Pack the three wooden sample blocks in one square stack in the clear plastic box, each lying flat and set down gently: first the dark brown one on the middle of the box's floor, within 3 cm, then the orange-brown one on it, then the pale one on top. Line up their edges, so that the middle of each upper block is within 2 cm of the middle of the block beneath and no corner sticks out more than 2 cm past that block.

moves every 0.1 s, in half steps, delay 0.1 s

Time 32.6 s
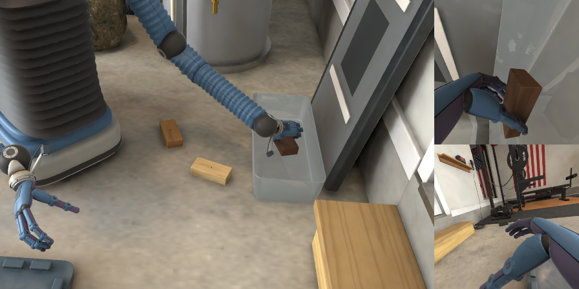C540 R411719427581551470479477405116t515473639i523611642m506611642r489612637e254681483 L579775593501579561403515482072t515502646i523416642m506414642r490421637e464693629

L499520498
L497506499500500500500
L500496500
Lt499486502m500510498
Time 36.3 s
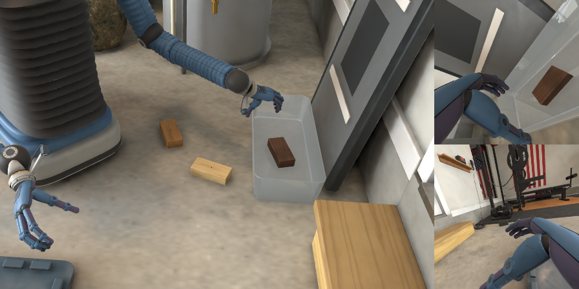C540 R411720427581550470479477405116t515473639i523611642m506611642r489612637e254681483 L553745599509594534403516480103t515517641i523400642m506399642r490399638e440699662

L389520535471500496500e382502572
L389522535471500496500e376496568
L389522535470500494500e373488565
L389526535470500494500e370482564
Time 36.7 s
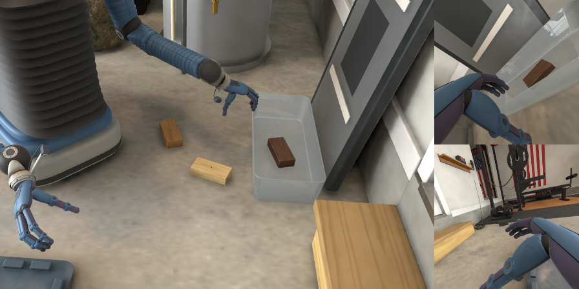C540 R411719427581550470479477405116t515473639i523611642m506611642r489612637e254681483 L530749605512598513404515477103t515517641i523400642m506399642r490399638e415700678

L389524535470500494500e371474559
L389524535470500494500e369466556
L390524533470500494500e373456554
L391526535469498492500e399440572
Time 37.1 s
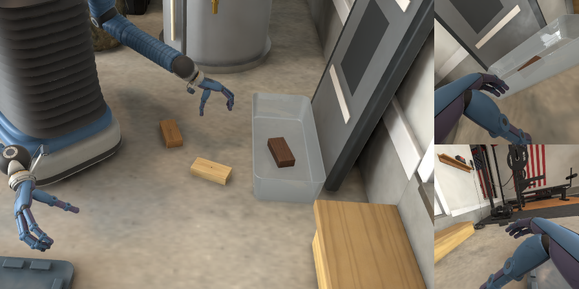C540 R411719427581550470479477405116t515473639i523611642m506611642r489612637e254681483 L507755611517598491404514474103t515517641i523400642m506399642r490399638e387694691

L391526535469500492500e421426585
L389528535469500492500e423424578
L390528533467500493500e426426564
L392532532470500494500e435430554
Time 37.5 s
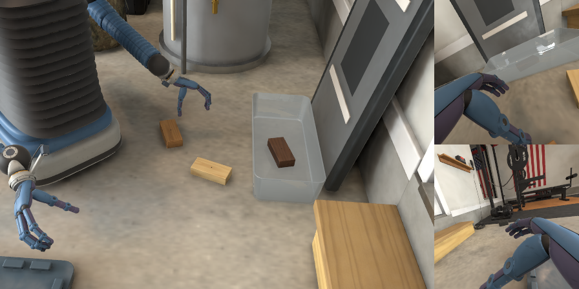C540 R411719427581550470479477405116t515473639i523611642m506611642r489612637e254681483 L484760617522593470405513470103t515517641i523400642m506399642r490399638e368680707

L399532527474500495500e450440544
L410534521481500494500e463454531
L431536511489502498500e478474517
L456534502493502498500e493490505
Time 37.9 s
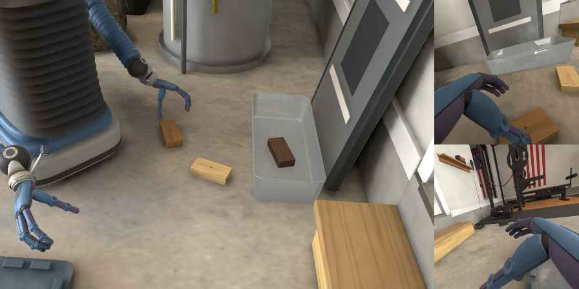C540 R411720427581550470479478405116t515473639i523611642m506611642r489612637e254682483 L464767621526586456406512469103t515517641i523400642m506399642r490399638e356667716

L482530496496500500500e504506494
L497526493e507516489
L504514494
hold
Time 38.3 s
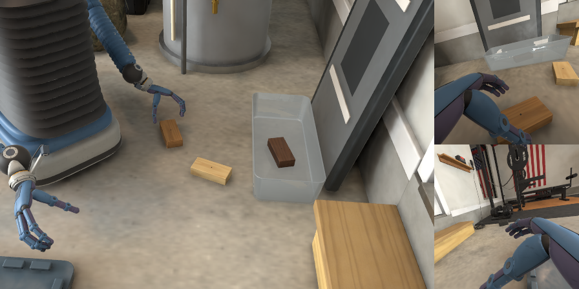C540 R411720427581550470479478405116t515473639i523611642m506611642r489612637e254681483 L460774620526585454406512469103t515517641i523400642m506399642r490399638e355667715

hold
hold
L500500500
L499506498t500497500i500504500m500503500r500503500e511504500
L502516495t500496501i500503500m500501500e521508499
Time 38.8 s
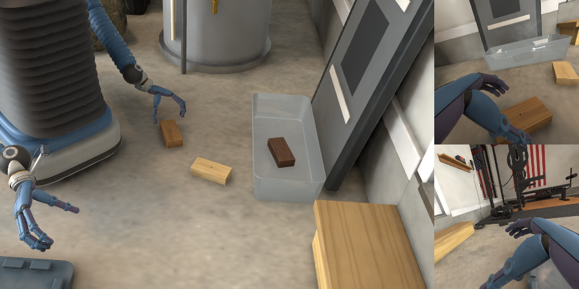C540 R411720427581550470479478405116t515473639i523611642m506611642r489612637e254682483 L461774620526585454406512469103t515517641i523400642m506399642r490399638e355668715

L505532490t500489502i500506501m500503500e532518494
L506550483t500499500i500501500r500501500e529532481
L506556481t500495501i500504500m500502500e518538470
L508548482t500505499i500498500e511534466
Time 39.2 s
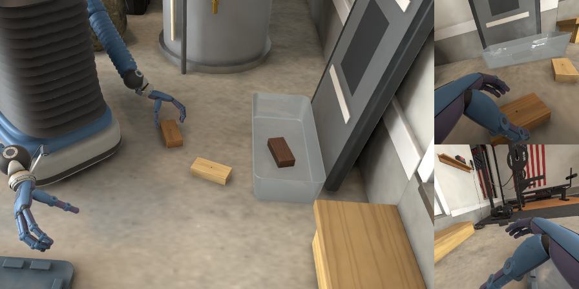C540 R411720427581550470479478405116t515473639i523611642m506611642r489612637e254681483 L461781618526585454406512469090t515509643i523405643m506403642r490402638e360671713

L508536486t500503499e508526471
L505528492
L501518497
L501506497
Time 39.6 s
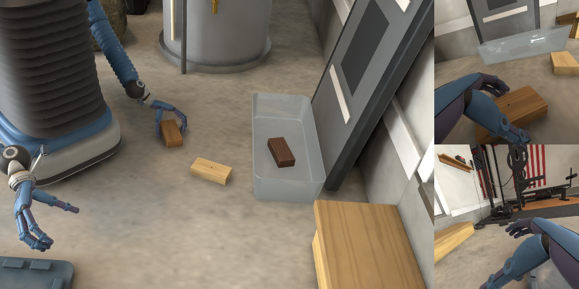C540 R411720427581550470479478405116t515473639i523611642m506611642r489612637e254681483 L463790615526585454406512469095t515513641i523404643m506403642r490402638e362677708

hold
hold
hold
Lt500498502i500502500m500503500r500503500
Lt500496502i500506500m500507500r500507500
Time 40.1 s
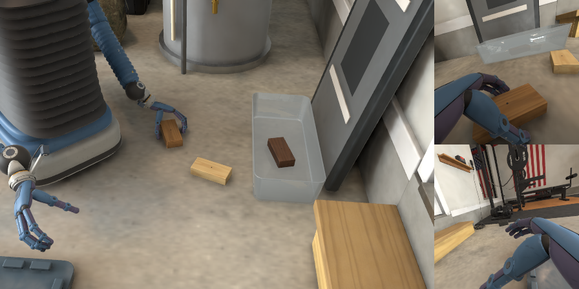C540 R411720427581550470479478405116t515473639i523611642m506611642r489612637e254681483 L463791614526585454406512469095t515514641i523404643m506403642r490403638e362678707

Lt500490500i500509500m500510500r500510500
Lt500489500i500510500m500511500r500511500
Lt500491500i500510500m500511500r500510500
Lt500496500i500505500m500505500r500505500
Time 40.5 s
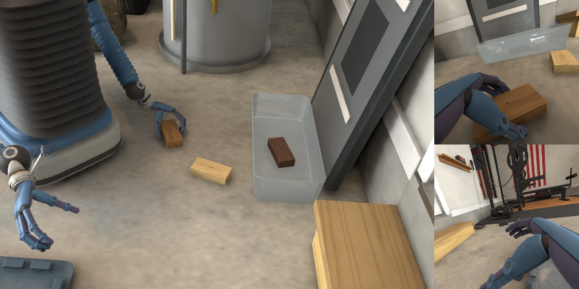C540 R411720427581550470479478405116t515473639i523611642m506611642r489612637e254681483 L463791614526585454406512469073t515503643i523414643m506415642r490415638e362678707

Li500500499m500499500r500505500
Lt501496503i500504499m500503499r500500499
Lt500487506i500511498m500508498r500501499
Lt500479505i499516498m500511498r500502499
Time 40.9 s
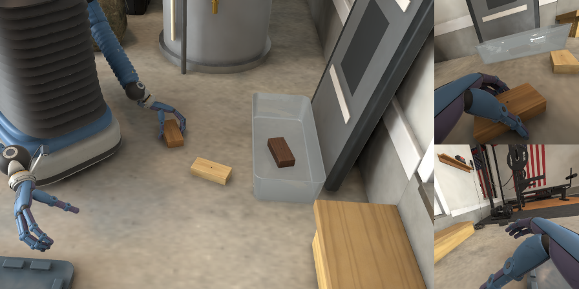C540 R411720427581550470479478405116t515473639i523611642m506611642r489612637e254681483 L463791614526585454406512469077t515507645i523415642m506415642r490416637e362678707

L500490500t500481503i499513499r500503500
L500478500
L504460499t501483502i499513498m500509498
L510442498t501486502i499514498r500503500e516478532
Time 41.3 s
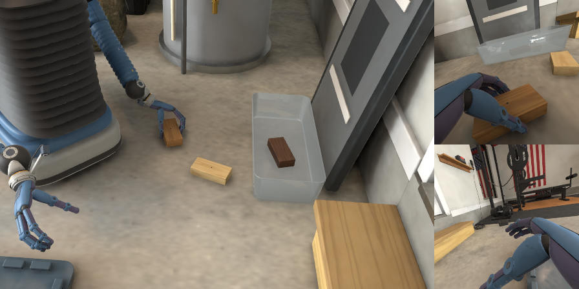C540 R411720427581550470479478405116t515473639i523611642m506611642r489612637e254681483 L463788614526585454406512468071t514502646i523416642m506417642r490416637e362677708

L526426496t501483502i499514498e537478542
L550420492e559482542
L573426485e581492534
L589434481500502500500e595498526
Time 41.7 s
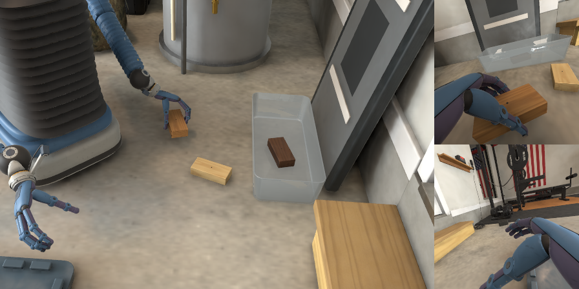C540 R411720427581550470479478405116t515473639i523611642m506611642r489612637e254682483 L471774613526585454406512468074t514506645i523416643m506417643r489417638e369673715

L595446481e603502519
L599452480500504500500e606504514
L601456479e607504507
L602458481e608500502
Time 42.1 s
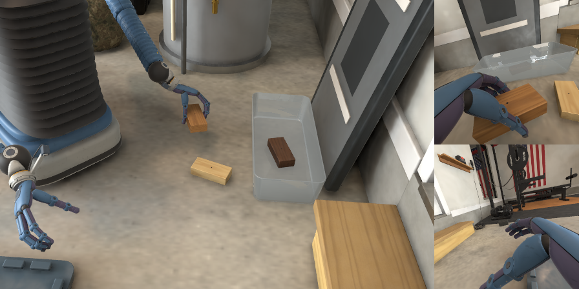C540 R411720427581550470479477405116t515473639i523611642m506611642r489612637e254681483 L491763609525585454405512470074t514506644i523416643m506417643r489416638e389673720

L604458480500502500500e607498496
L606460479502504499500e606496492
L604462480t502480504i499513498m500508498e603494489
L603460478500502500500e602490487
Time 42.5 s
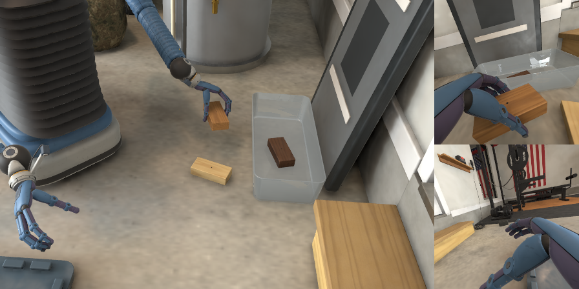C540 R411720427581550470479477405116t515473639i523611642m506611642r489612637e254681483 L513756604524585454405512472074t514506645i523416643m506417643r489416638e411672720

L604460480500502500500e599488486
L604462480t501485502i499514498m500509498r500504499e596486483
L604460480500502500500e595484479
L603458478e592480478
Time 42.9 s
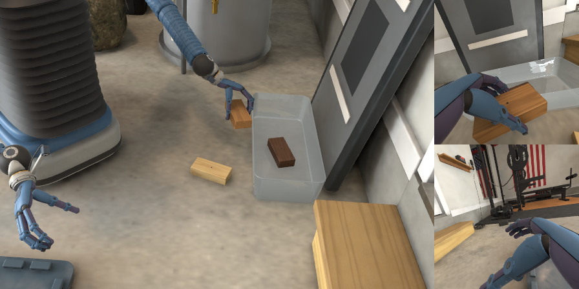C540 R412720427581551470479477405116t515473639i523611642m506611642r489612637e254682483 L535749600523585453404511473070t515502646i522416643m506417643r489417637e432670717

L602462481502502499500e588480473
L603466478501504497500e587480469
L606476479e582486463
L606490479500502500500e574494453
